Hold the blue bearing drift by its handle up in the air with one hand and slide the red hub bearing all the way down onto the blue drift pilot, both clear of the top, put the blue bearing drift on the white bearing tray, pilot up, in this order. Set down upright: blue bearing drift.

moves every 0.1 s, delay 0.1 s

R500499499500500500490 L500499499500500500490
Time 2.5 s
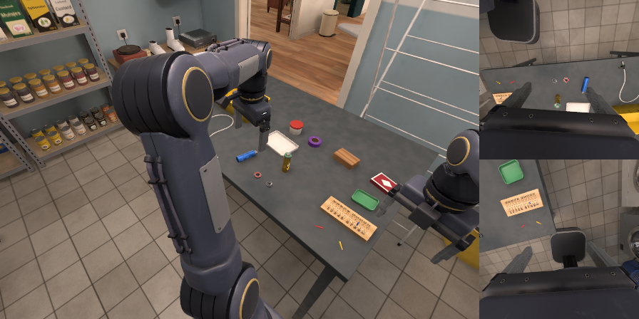C545 R587616311500600500555500416110e570542236 L507612384500600500445500584110e479536313

R497503500501497499500 L502505502500498500500
R492508503501494498480 L504515506501494499480
R486513506502488497500 L508528512501487499500
R481517509504482496471 L511539518502480498475
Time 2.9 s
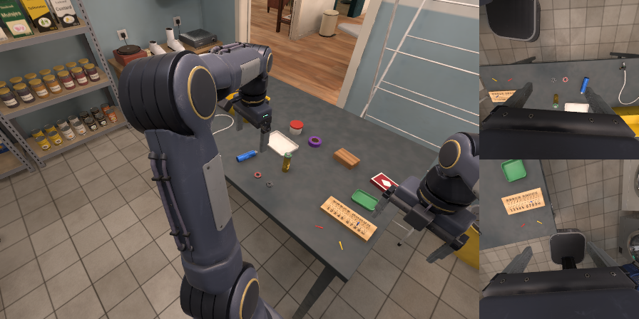C545 R585619312502600501560500420108e569542237 L508616386501600500441500580099e480537315

R480519509505479495500 L512543520502476498500
R481518509505478495485 L511541518503473498490
R481517509506477496500 L510539517503471498500
R482516509507477496490 L509536515504471498490
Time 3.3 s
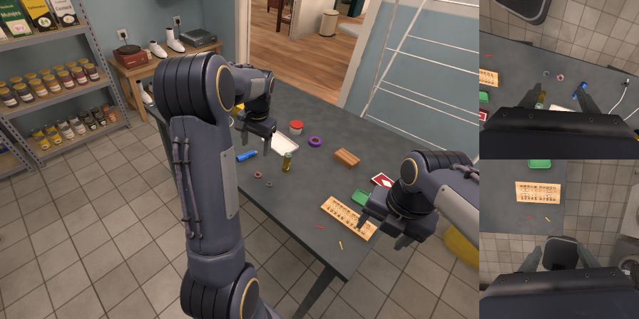C545 R578626317507599509581500441071e567542237 L513634394502600503416500555071e486541325

R483516509507478497500 L507534513504471498500
R482516509507478497490 L506532511504471498490
R482517509507478498500 L505531510504470499500
R480517509507478498497 L505531509505470500497
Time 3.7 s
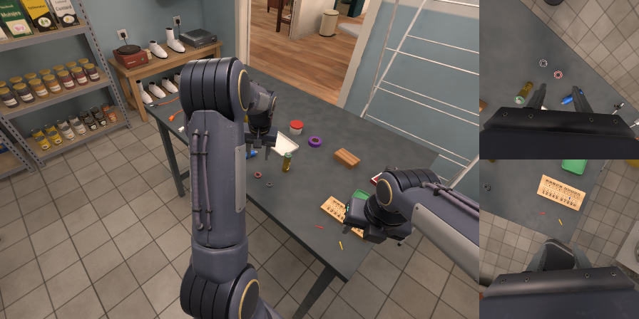C545 R571633320507598519594500466051e568542238 L516647399502600508402500521051e491546333

R481516508506480499500 L503528507504473500500
R482515508505483499500 L502525505503477500500
R484513507505486500500 L501522503503481500500
R487511505504490500500 L501518501502486500500
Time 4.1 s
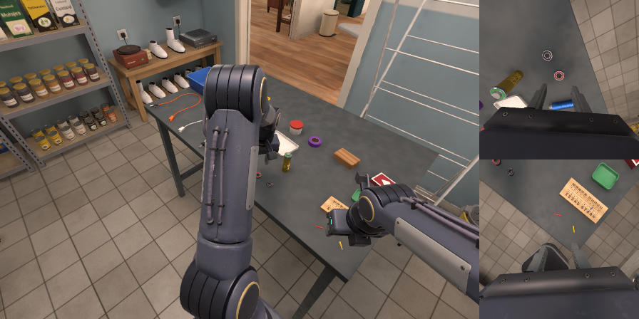C545 R563640325501596530600500497048e569544240 L517661403497599514402500479048e499550338

R491507502502494500500 L500512499501492500500
R494504501501496500500 L500508499
R497501500 L499504499
hold
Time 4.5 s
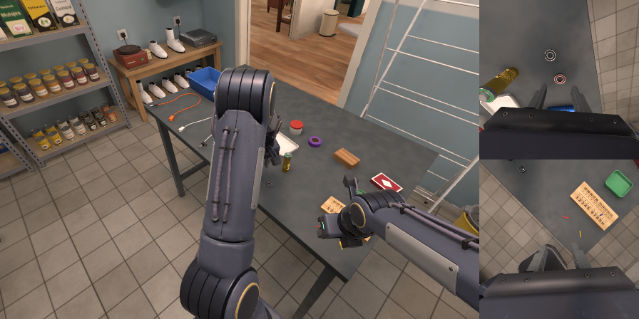C545 R559643326499595532600500505048e570545242 L518666403496599514405500469048e503553341

hold
L500499499
hold
hold
R499499498 L500498498
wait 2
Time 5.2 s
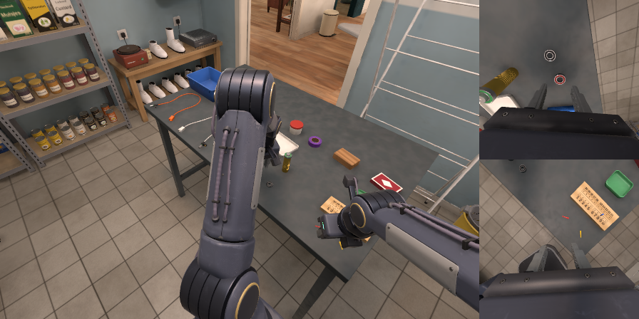C545 R559643326498595532600500506048e570545242 L518666404496599514405500469048e503554341

R500499498
hold
L499500498
L499505499
L498511500501500501500
L499516501
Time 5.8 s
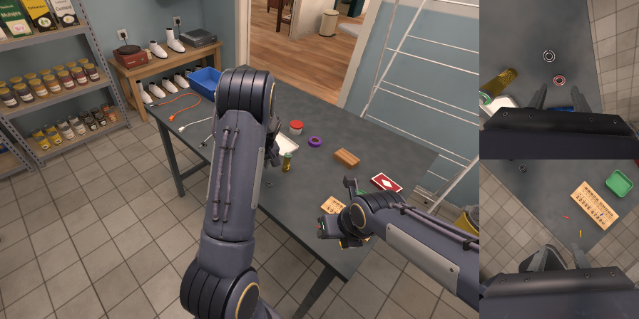C545 R559643326498595532600500506048e570545242 L517668403495599514405500469048e503554341

L499517500
L499515500
L499510499
L500507499
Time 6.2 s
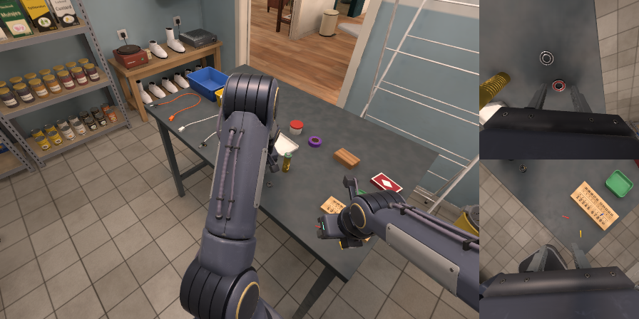C545 R559643326498595532600500506048e570545242 L517674404495599515405499469048e505557344

L500504499500500500466
hold
L499500499
hold
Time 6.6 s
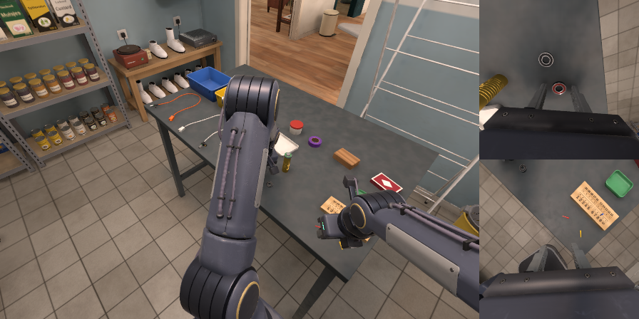C545 R559643326498595532600500506048e570545242 L517676404495599515405499469041e506559346

hold
hold
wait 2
L501486497
L504472493500499500500
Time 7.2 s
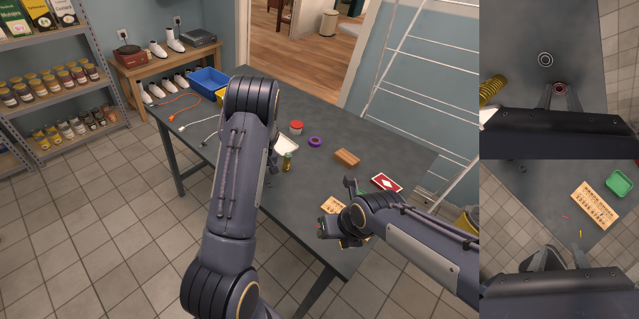C545 R559643326498595532600500506048e570545242 L517676404495599515405500469027e506559346

L510458483501493500500
L517455473500485500500
L523462464500478500500
L527474459500473500500
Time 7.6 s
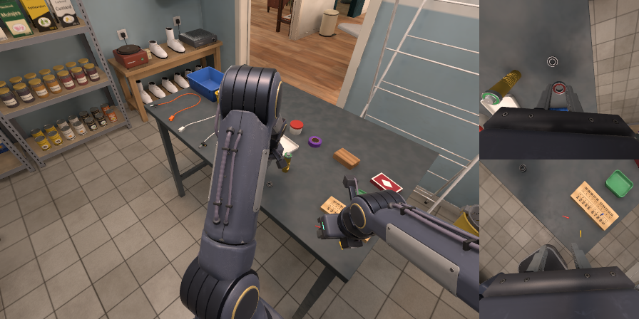C545 R559643326498595532600500506048e570545242 L521662398493599515408500460027e505550336

L528487456500470500500e513488477
L527497458500470500500
L526508458500469500500
L526517460500470500500
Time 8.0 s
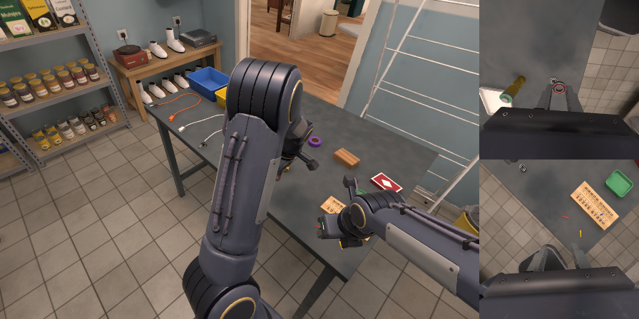C545 R559643326498595532600500506048e570545242 L532656382488599511432500427027e510544326

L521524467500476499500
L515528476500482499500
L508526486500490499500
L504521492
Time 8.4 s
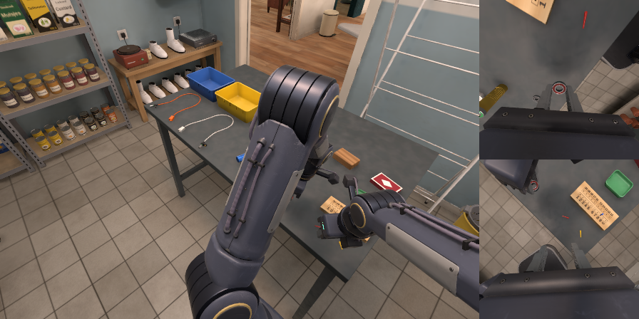C545 R559643326498595532600500506048e570545242 L541665369485599507461500408027e522546323

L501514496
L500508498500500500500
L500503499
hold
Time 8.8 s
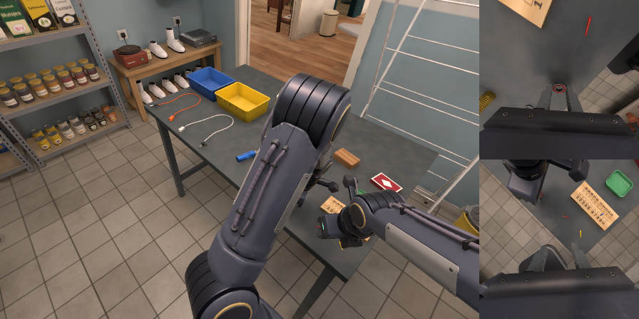C545 R559643326498595532600500506048e570545242 L542672367485599506464500407027e527549325

hold
hold
L500502499502500505500
L499504499504500510500
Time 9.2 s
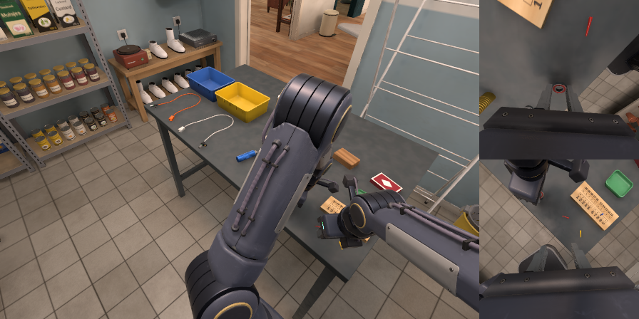C545 R559643326498595532600500506048e570545242 L542672367485599506464500407027e527550325

L500506499505500512500
L500506499504500510500
L500505499503500506500
L500504498501500502521
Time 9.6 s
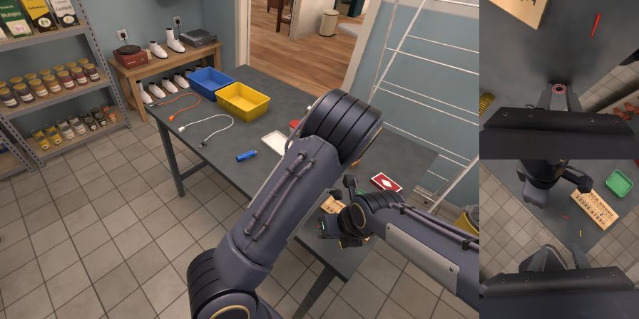C545 R559643326498595532600500506048e570545242 L542675367470595511464500407027e537554321

hold
hold
hold
hold
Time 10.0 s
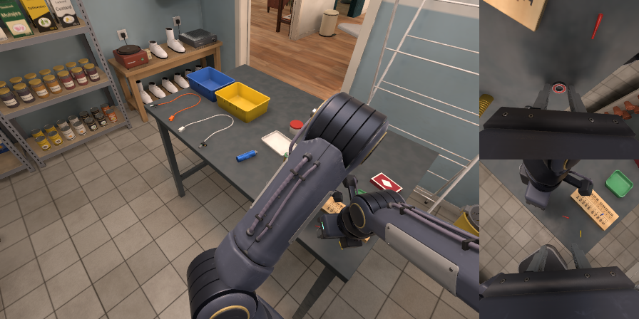C545 R559643326498595532600500506048e570545242 L542676367469595512464500407042e539555321

R500499499
hold
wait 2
L497488504
L494476510500499500500
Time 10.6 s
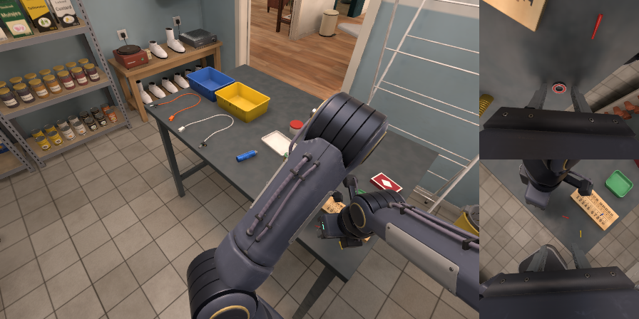C545 R559643326498595532600500506048e570545242 L542676367469595512464500407048e539555321

L487468523500493499500
R499499500 L479467536500486499500
R496501509 L474471544500482499500
R491502520 L472475549500481499500
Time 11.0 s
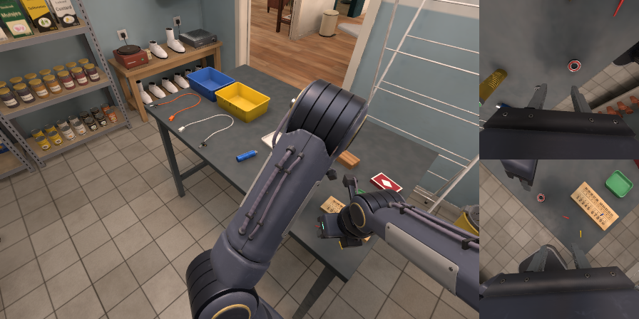C545 R559643327498595532600500506048e570545242 L536663378469595508477500403048e532551323

R486505533 L472480550500481498500
R482506542501500500500 L472484549500480498500
R480510547 L471488550500480499500
R480513548 L471491551500479499500
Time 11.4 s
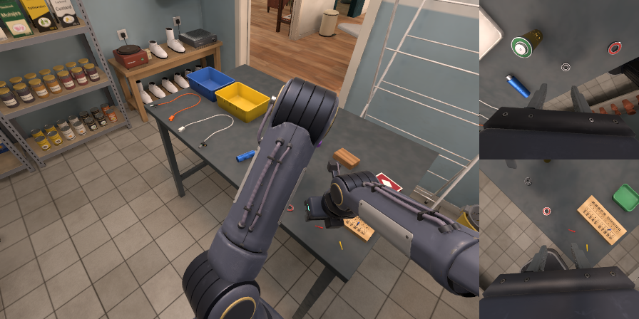C545 R553646342498595532600500506048e566551252 L524656399471596498505500400048e526556334

R481518545 L472495550501479498500
R482521542 L473499549501479498500
R486525533 L477505542501481498500
R490526524 L482510534501483499500
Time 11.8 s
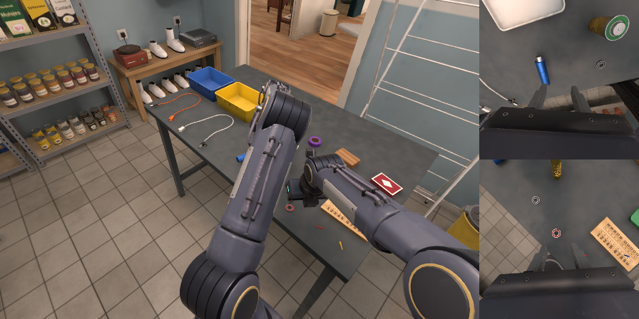C545 R545654360498595532600500506048e559566267 L513655419475596490534499406048e522570349

R494524513 L488513522501487499500
R497519506 L492514513501492499500
R499512501 L496511505
R500506500 L499507501501499500500
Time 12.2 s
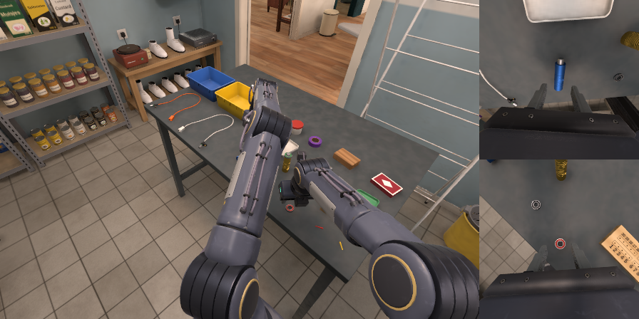C546 R543663365498595532600500506048e556577274 L508660428478597487549499413048e516586359

L500503499
hold
hold
hold
hold
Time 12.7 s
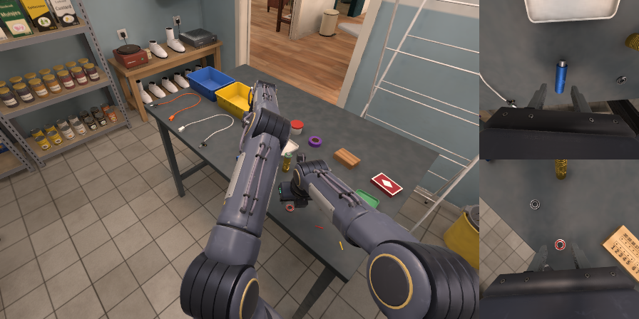C545 R543664366498594533600500506048e556578275 L508662429478597487550500413048e516587360

hold
hold
L500498498
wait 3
R500505500 L500506496500502500500
R500511501 L500513494500505500500
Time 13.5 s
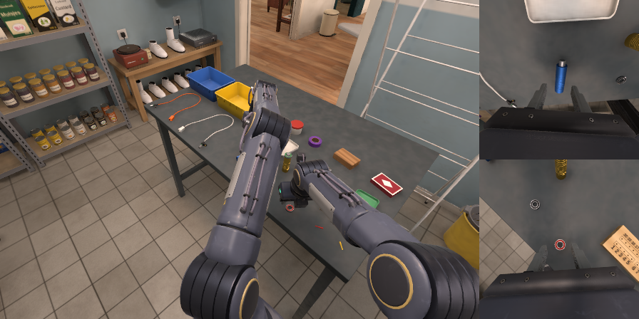C545 R543664366498594533600500506048e556578275 L508662429478597487550500413048e516587359

R501517501 L500519493500509500500
R501517502 L500521494500510500500
R500516501 L500520494500507500500
R500511500 L500515496
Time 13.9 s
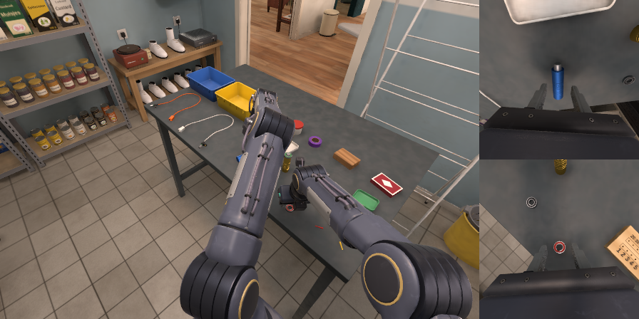C545 R543670366498595533600500506048e556582277 L508668427477597489542500409048e518586359

R500508499 L500509497
R500505499500500500466 L500505498501500500466
L500503498
R499501498 L500501499
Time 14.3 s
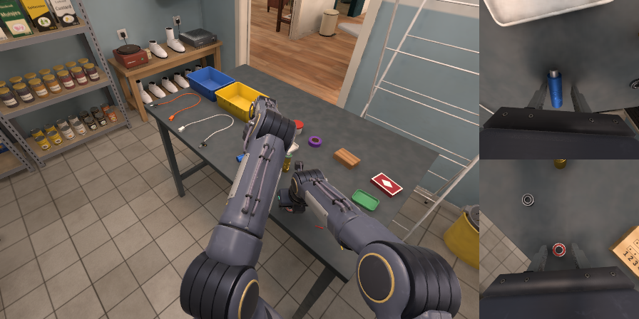C545 R543675367498595533600500506048e556585278 L508674426476597490538500407048e519588359

hold
hold
hold
hold
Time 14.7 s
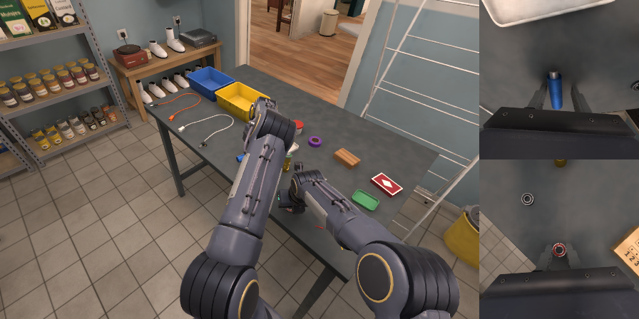C545 R543675367498595532600500506027e556585278 L508675426476597490538500407048e519588359

hold
hold
hold
R501492498 L500487497
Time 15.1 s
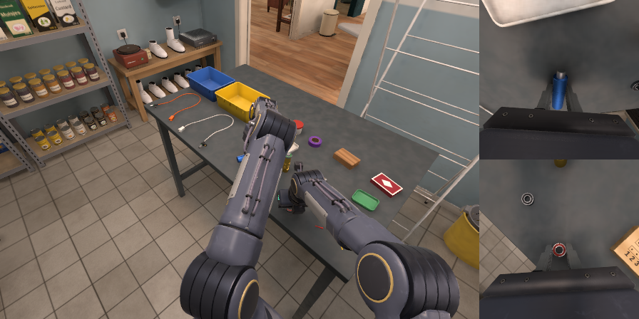C545 R543675367498595532600500506027e556585278 L508675426476597490538500407025e519588359

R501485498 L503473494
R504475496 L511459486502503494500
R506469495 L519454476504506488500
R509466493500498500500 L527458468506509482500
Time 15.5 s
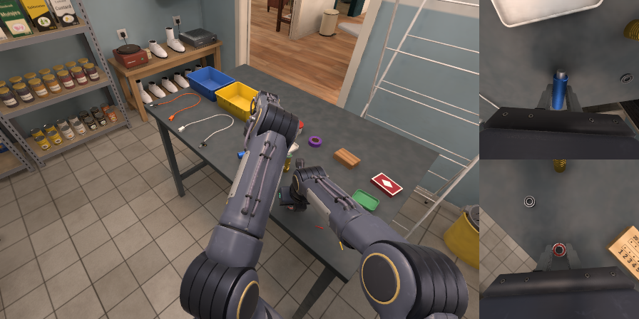C546 R544672367498595532600500506027e556582276 L509668425477597491537500407025e519580355

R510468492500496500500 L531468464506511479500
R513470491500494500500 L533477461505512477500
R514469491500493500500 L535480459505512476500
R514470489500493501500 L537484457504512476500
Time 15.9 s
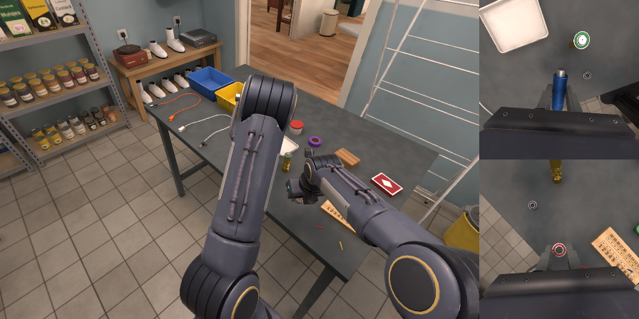C545 R548658365497595533600500509027e561574272 L520653412502600501524500403025e511555341

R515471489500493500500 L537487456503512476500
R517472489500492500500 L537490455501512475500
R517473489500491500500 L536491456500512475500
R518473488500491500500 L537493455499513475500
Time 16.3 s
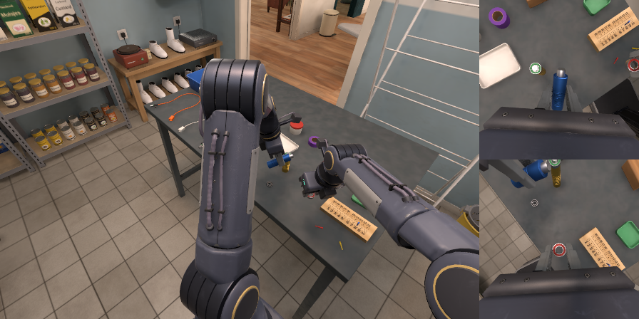C545 R555645360493595532598500521027e567567267 L538647393540592502505500400025e497545332

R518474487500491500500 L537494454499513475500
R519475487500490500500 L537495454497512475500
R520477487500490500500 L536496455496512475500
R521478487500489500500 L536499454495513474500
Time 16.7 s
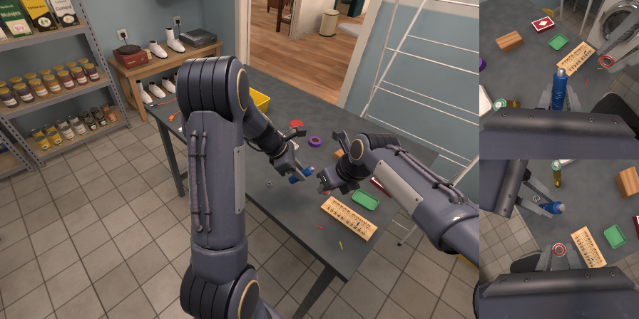C545 R562635356489594531594500534027e574563261 L553645375568573492488500401025e491545331

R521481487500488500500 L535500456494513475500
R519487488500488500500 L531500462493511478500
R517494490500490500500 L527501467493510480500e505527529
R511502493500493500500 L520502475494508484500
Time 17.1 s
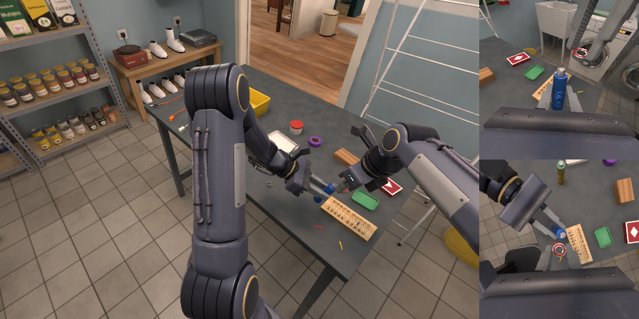C545 R571627351484594529587500549027e581562256 L568645358585545474470500404025e492552340

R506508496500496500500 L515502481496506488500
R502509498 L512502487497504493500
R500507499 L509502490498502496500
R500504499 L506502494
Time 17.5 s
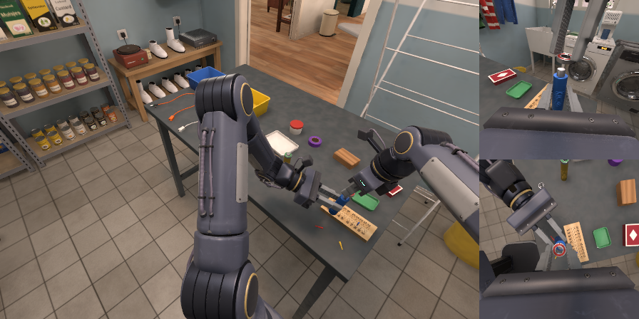C545 R574630350482594527584500555027e584563256 L575646350589528464462500407025e493561348

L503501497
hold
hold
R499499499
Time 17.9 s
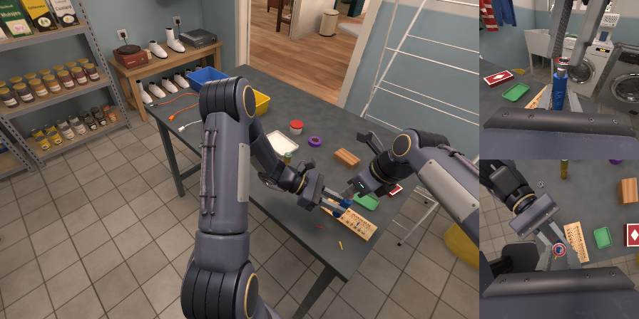C545 R574631350482594527584500555027e584564256 L576647348589526463462500408025e494562350

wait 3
R504500497 L501499498499500495500
R507501496 L503498497497500491500
R507502497500500499500 L503499497496500491500
R503502498 L503498498497500493500
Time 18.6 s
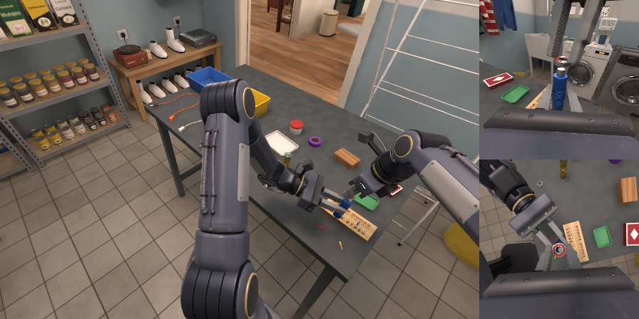C545 R575631350482594527584500555027e585564256 L577647348590522462461500408025e494565352

L501499498499500495500
L501499498499500497500
hold
hold
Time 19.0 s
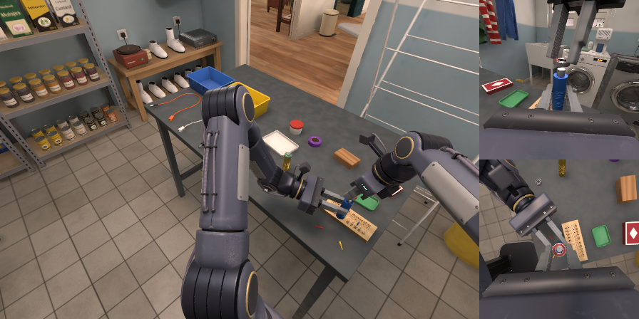C545 R576632349483595527584499555027e585564256 L578647348592512462461500408025e494569355

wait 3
R500500498
R500501498499500500500
R500502499
R500503499
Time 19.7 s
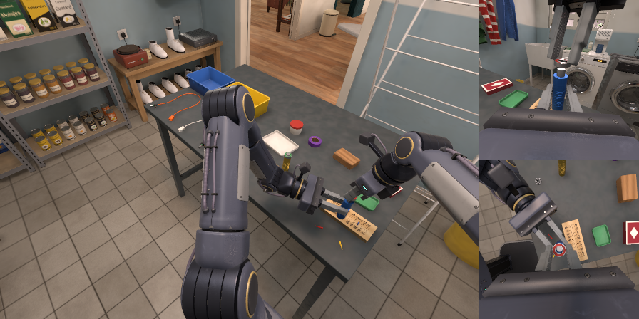C545 R576633349483595526584500555027e585564256 L578647348592512462462500408025e494569355

R500504498
R500504498
R500504499
R500504499
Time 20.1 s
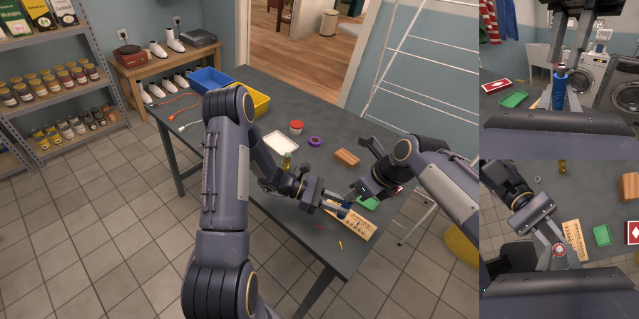C545 R576634349483595526584500555027e585565256 L578647348592512462462500408025e494569355

R500504498
R500504498
R499504498
R499504499
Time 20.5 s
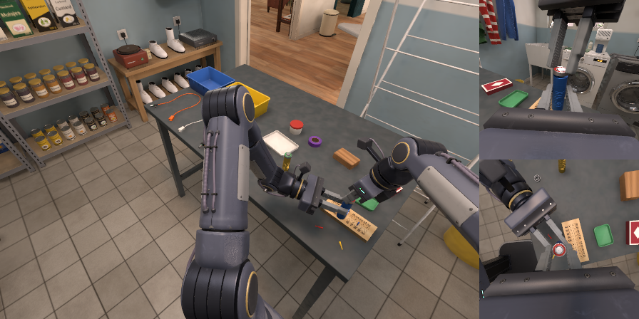C545 R577636349483595526584500555027e585565257 L578647348592512462461500408025e494569355

R499503499
hold
hold
R500500498
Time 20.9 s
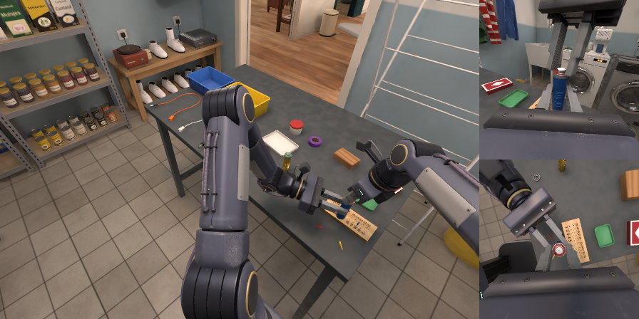C545 R576638349483595526584500555027e585566257 L578647348592512462462500408025e494569355

hold
R500500498500500500513
hold
hold
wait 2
